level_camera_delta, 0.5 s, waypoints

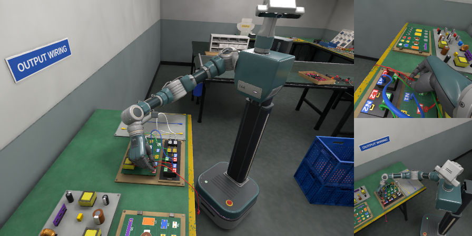R -69 570 524, 50 86 -11, -17 -2 -98, 0, tips 15 37 125, 16 57 125, 6 45 63, -10 43 56, -22 42 51. Base. Camera 1425, 3 54 84, 100 -5 0

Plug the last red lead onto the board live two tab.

R495500501501500515500t501514495i502486495m500500500r500500500l501499500 B500500500
